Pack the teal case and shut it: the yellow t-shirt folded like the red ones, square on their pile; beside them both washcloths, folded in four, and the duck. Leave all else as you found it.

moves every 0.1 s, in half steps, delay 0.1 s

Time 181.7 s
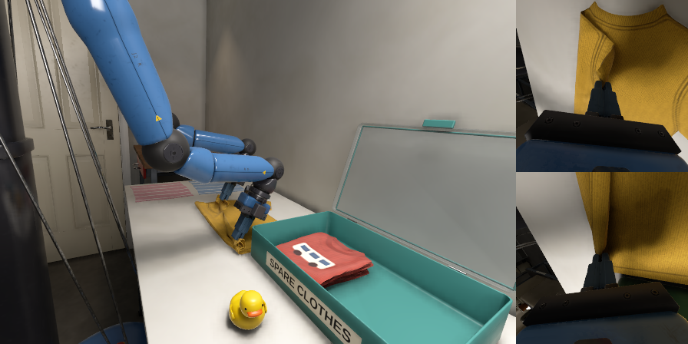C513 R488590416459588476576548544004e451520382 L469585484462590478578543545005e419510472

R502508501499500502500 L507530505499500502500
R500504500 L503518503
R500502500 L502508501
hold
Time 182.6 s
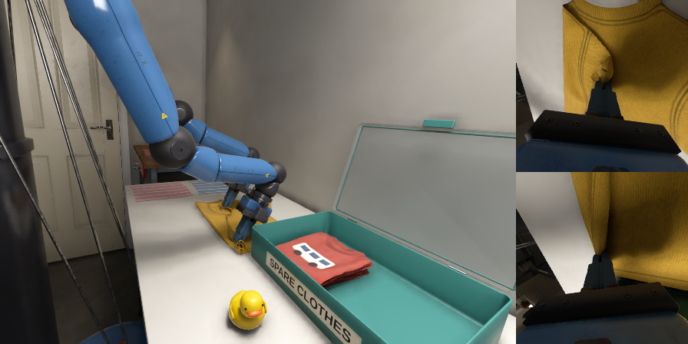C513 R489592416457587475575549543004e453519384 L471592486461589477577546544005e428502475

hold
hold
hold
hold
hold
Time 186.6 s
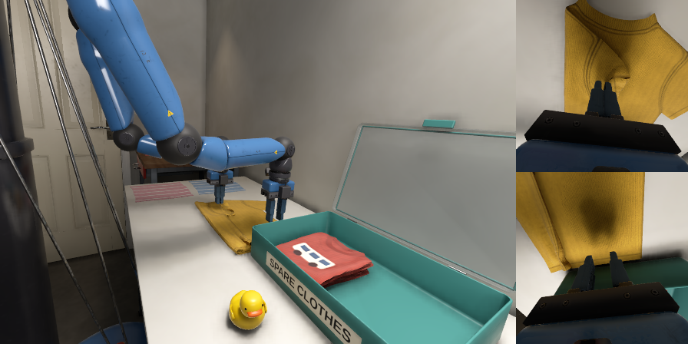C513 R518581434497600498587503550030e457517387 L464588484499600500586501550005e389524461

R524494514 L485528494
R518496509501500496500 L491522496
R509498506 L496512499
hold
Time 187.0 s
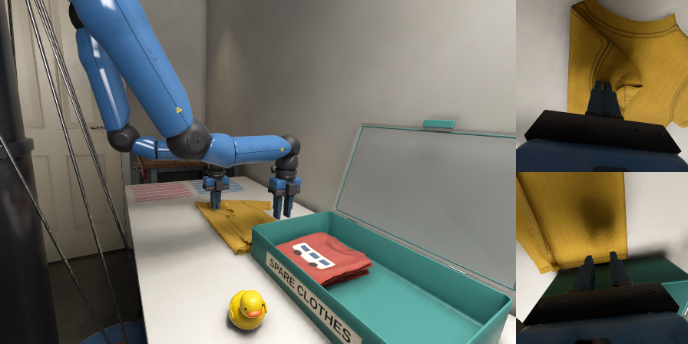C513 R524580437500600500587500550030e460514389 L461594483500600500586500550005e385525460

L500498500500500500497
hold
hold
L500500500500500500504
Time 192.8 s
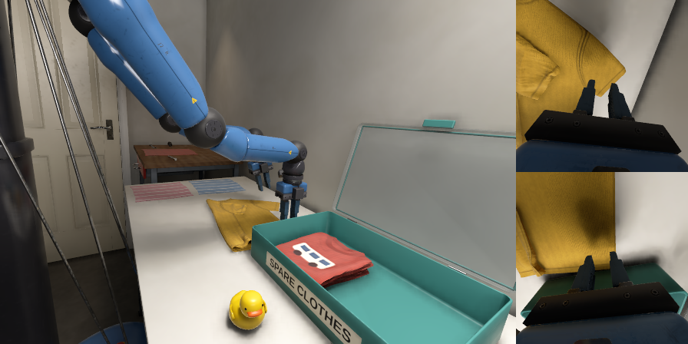C513 R531584442500600499588501548030e469507395 L513577507527596511587471540027e423506474

R509504506 L523508513506504490500
L512504507
R500500500 L502502501501500498500
hold
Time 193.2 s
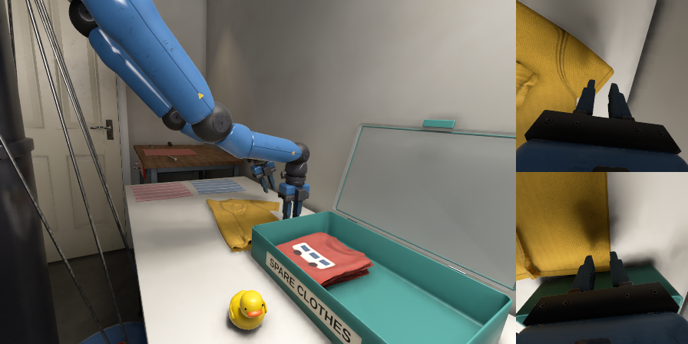C513 R533586443499600499588501547030e472505397 L518580511534593515585463536027e425504475

L498498499
L500498500
hold
Re497510497 Le498508499
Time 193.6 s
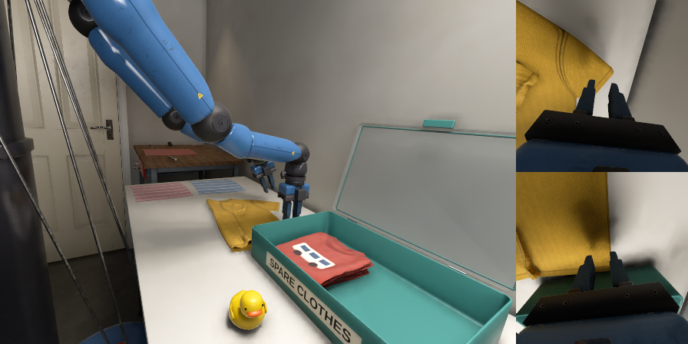C513 R532586443500600499588501547030e471505397 L518579511535593515585462536027e425505475

hold
R500498500500502500500e493524495 Le494522498
Re493530495 Le494528498
R498500499500500500500e493534495 Le493532497
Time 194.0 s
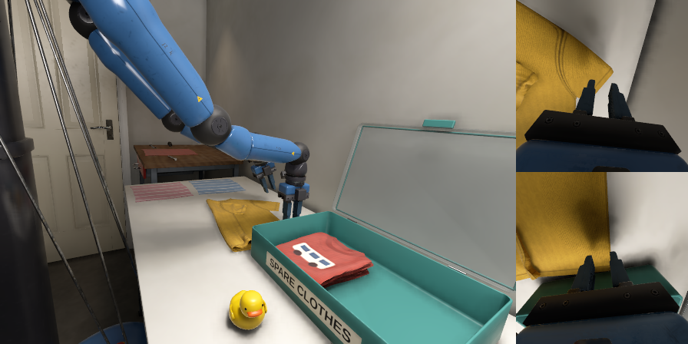C513 R533585444500600500588500547030e471507397 L518579511535593515585462536027e424507475

Re495532496 L502496501e494530498
Re495536496 L500498500e494536498
Re495538496 Le496538499
Re497540497 L500498500e496540499
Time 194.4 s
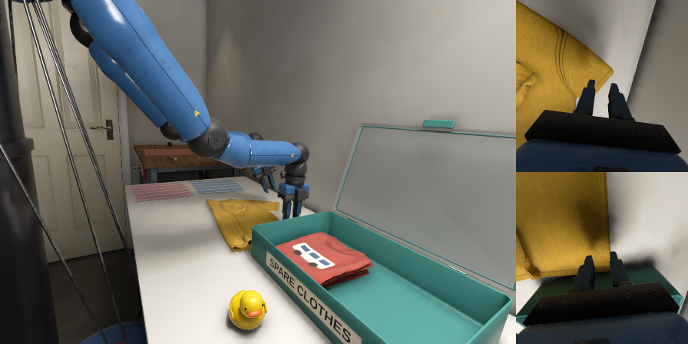C513 R533586444500600500588500547030e469515396 L518579511535593515585462536027e423515475

Re499542497 Le498542499
Re498542499 Le498542499
Re500540500 Le500540500
Re502538501 Le500538500
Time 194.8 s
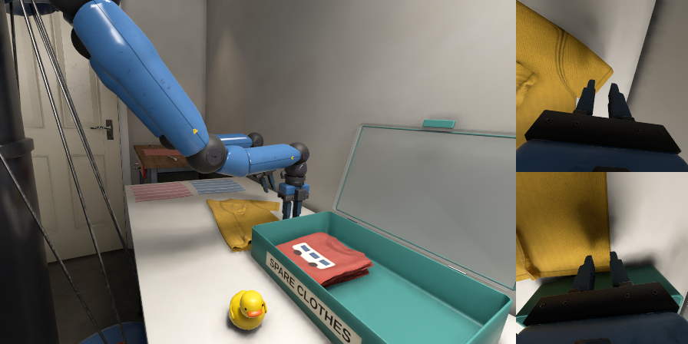C513 R533586444500600500588500547030e469524395 L518579511535593515585462536027e422524474

Re502538501 Le502538501
R500498500e504538501 Le504538501
Re504538501 Le504538501
Re504538501 Le504536501
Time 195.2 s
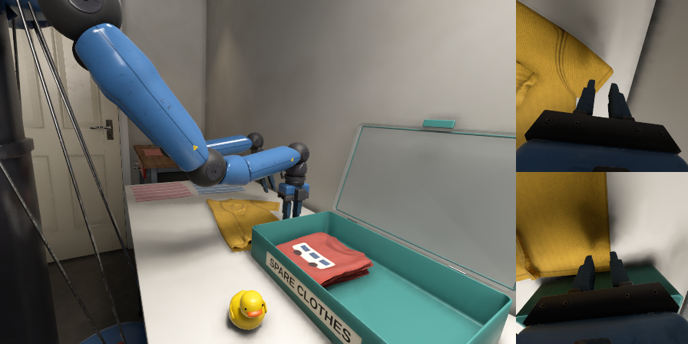C513 R532585443500600500588500547030e469533396 L518579511535593515585462536027e423532474

Re505536504 Le506536502
Re505536504 Le506536502
Re507536505 Le507536503
R500500500e507534505 L500500500e507534503
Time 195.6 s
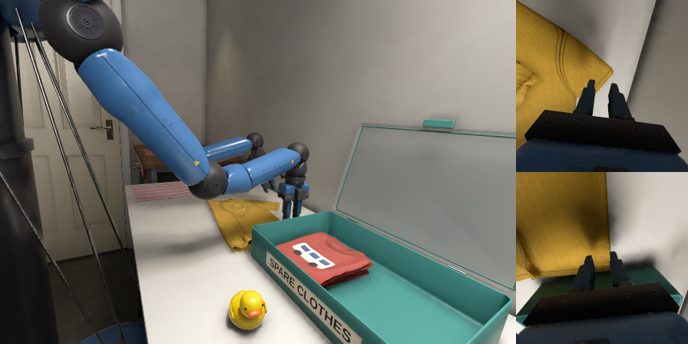C513 R532585443500600500588500547030e470541396 L518579511535593515585462536027e424541475

Re507530505 Le507530503
Re505524504 Le506524502
Re506518502 Le506518502
Re504514501 L500500500e504514501
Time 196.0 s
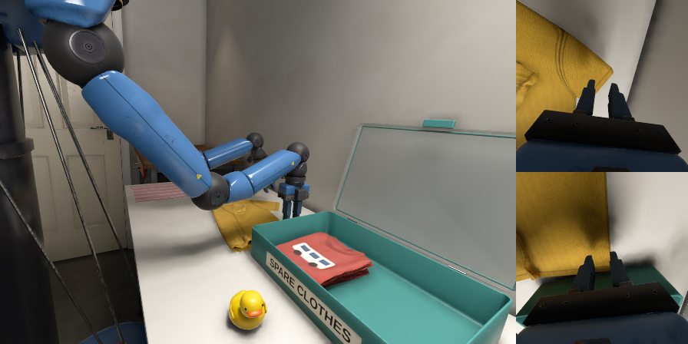C513 R533585444500600500588500547030e471548397 L518579511535593515585462536027e425547475

Re504512501 Le504512501
R500502500
hold
hold
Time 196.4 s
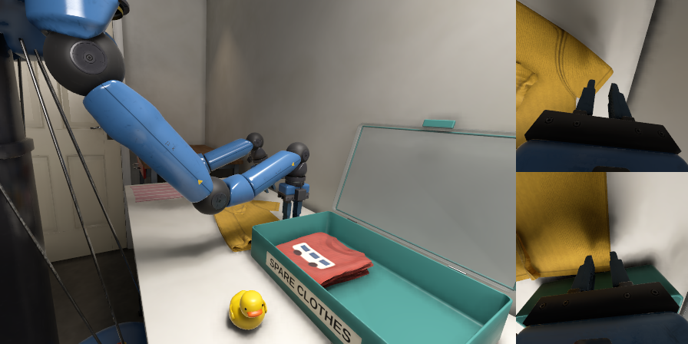C513 R533586443500600500588500547030e472551398 L518579511535593515585462536027e426550476

hold
R497500501 L497502501
R496500509500498500500 L493500508500498500500 B500500497
R494500519500496500500 L487500516500496500500 B500500492
R491500527500494500500 L480500524500496500500 B500500487
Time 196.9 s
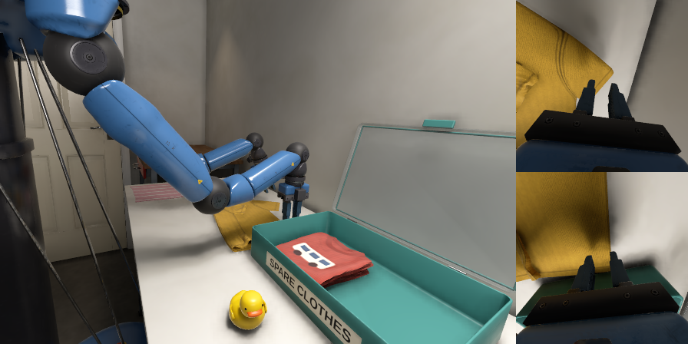C513 R532586444500600500588500547030e472550398 L518579511535593515585462536027e426550476

R489500532500494500500 L475500531500494500500 B500500484
R488500536500494500500 L471500534500492500500 B500500482
R487500538500492500500 L469500535500492500500 B500501481
R489498539502492501500 L469500535500492500500 B500501481
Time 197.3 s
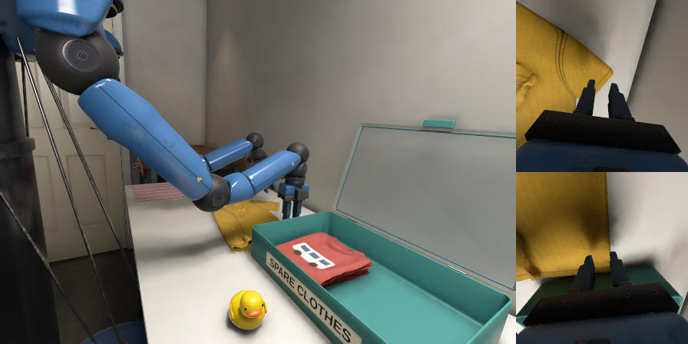C513 R532586444500600499588501547030e471548397 L518580511535593515585462536027e427551476

R490498537502494501500 L472500532500494500500 B500500482
R490500530500494500500 L478500528500494500500 B500500485
R491500522 L484500519 B500500489
R495500513500498500500 L489498511500498500500 B500500493
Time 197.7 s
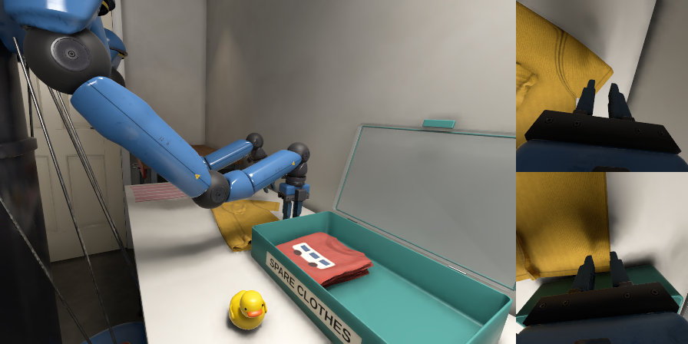C513 R533586444499600500588501547030e471546397 L518580511535593514585462536027e428553476

R498500506 L496498505
L499500502
hold
hold
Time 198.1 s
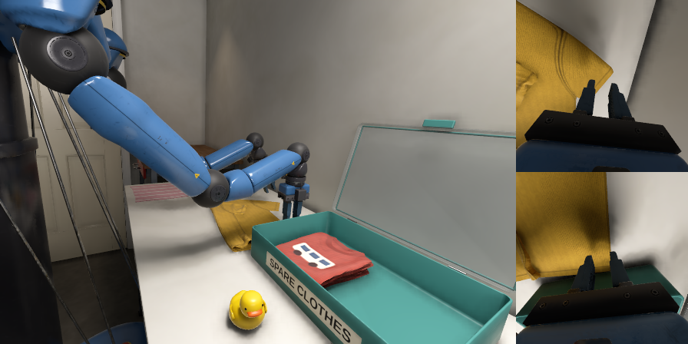C513 R533586444499600500588501547030e471546396 L518579511535593514585462536027e428554476

hold
R500502500 L502500501499500504500
R500506500 L506500502497500507500
R500510500 L510502506496500511500
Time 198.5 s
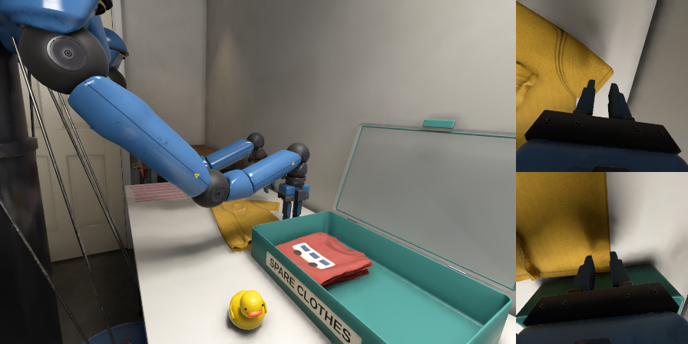C513 R533586444499600500588501547030e471546396 L518580511533593514586464536027e428553476

R498512499 L512508507495500513500
R498514499 L512512507494500515500
R498514499 L512516507493500517500
R500514500 L510518506493500517500
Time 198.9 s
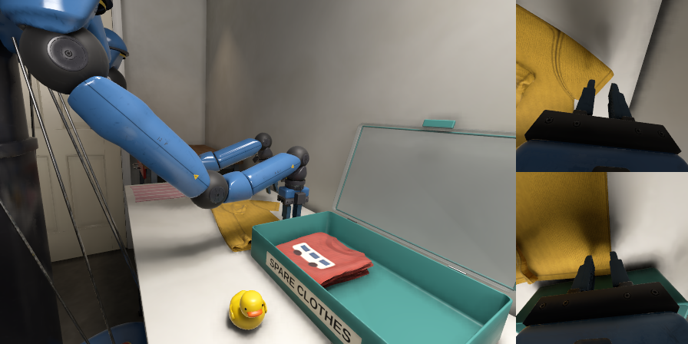C513 R532589444499600500588501547030e471546396 L521582513523597509589475537027e435547479

R500514500 L510520506493500517500
R500514500 L510524506493500517500
R500514500 L511526504493500517500
R498514499501500498500 L509530504494500515500
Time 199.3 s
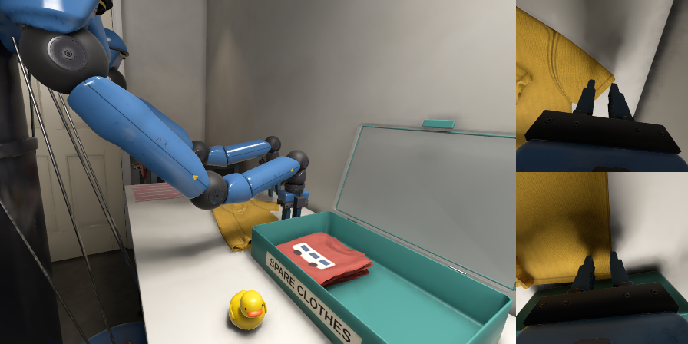C513 R532592444499600500588501547030e470547396 L524587514510599504592489538027e443538482

R498512499 L509532506495500513500
R498510499 L507530505496500509500
R500506500 L504524501498500506500
R500504500 L498516499
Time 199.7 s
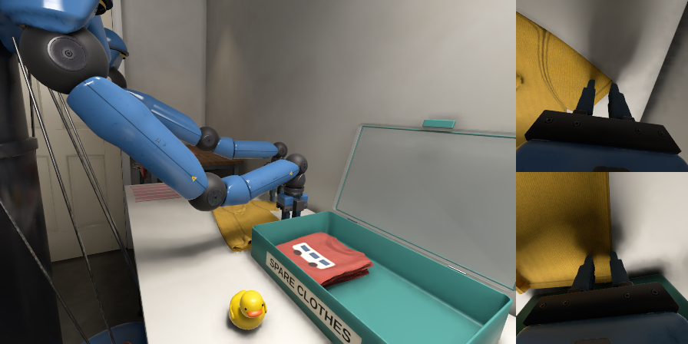C513 R532595443500600500588500547030e469548395 L525594515501600501592499539027e451524485

L498504499
hold
hold
hold
R500502500 L500502500
